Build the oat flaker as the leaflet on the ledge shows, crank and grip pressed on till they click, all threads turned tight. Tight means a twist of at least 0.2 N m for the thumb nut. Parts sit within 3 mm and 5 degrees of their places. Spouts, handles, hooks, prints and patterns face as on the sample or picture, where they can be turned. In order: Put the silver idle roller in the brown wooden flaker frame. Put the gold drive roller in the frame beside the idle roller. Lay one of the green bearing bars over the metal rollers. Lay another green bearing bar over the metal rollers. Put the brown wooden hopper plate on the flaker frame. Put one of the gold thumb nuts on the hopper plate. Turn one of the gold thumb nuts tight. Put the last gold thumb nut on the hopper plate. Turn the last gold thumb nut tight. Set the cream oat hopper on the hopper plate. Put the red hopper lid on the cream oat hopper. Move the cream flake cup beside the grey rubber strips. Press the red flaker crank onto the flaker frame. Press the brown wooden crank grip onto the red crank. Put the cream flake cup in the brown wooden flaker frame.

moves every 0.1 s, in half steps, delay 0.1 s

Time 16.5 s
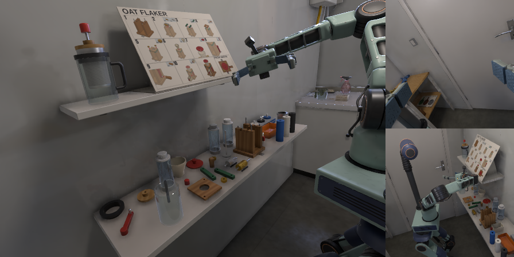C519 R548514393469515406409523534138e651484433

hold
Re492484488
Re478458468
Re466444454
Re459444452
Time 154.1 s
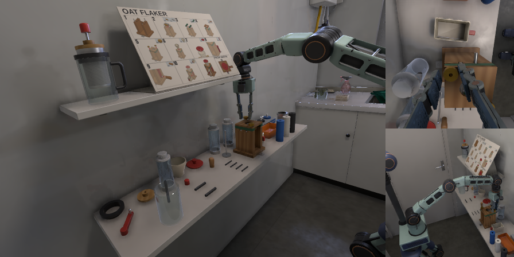C519 R563572498502600500590498457034e607499424

R498500499501398503500e507488498
R500498500499430502500
R500500500500472500500
hold
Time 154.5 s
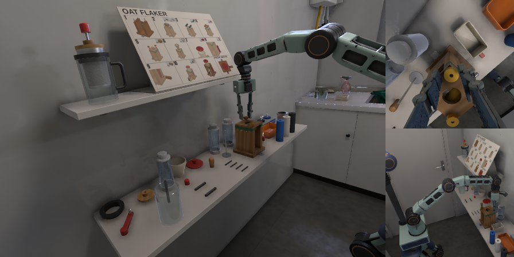C519 R563572498501600501597499524034e609497424

R501500498500500500483
R500500500
hold
hold
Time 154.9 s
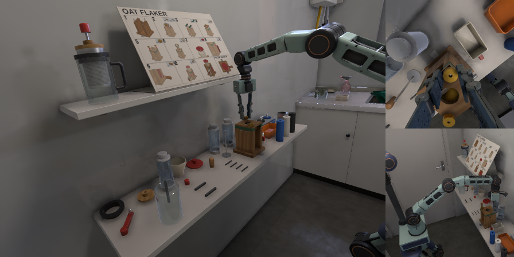C519 R563572498501600501596498526025e610497424

R496500500500504500500
R496500500500536500500
R496500499500578500504
R496500499501602498500
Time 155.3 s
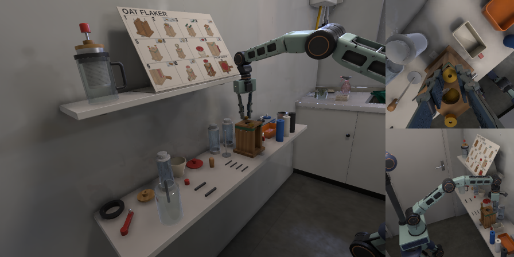C519 R563572499502600501599498516024e609498424

R496500499501606498500
R496500500501606498500
R496500500501608498500
R496500500501608498500e483514495
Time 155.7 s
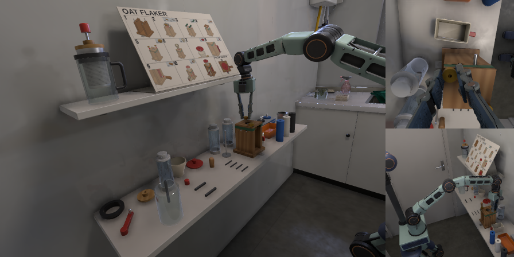C519 R563572498502600500582499442024e607499424

R496500500499606497500
R496500500499606497500
R496500500501608498500
R496500500501608498500
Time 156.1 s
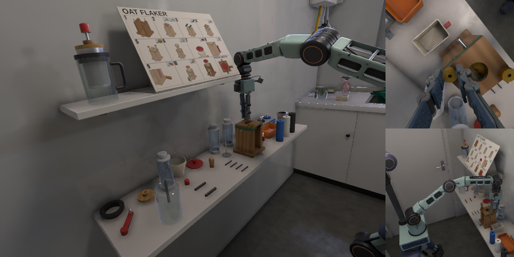C519 R563572498502600498516498401024e605502423

R496500500501608498500
R496500500501608498500
R496500500501606498500
R496500500501606498500e487506490
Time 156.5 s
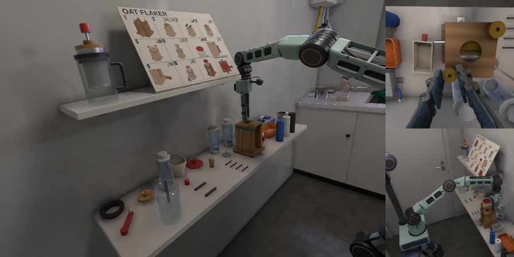C519 R563572498501600497439498420024e604502423

R496500500501608498500
R496500500501606498500
R496500500501608498500
R495500502501608498500
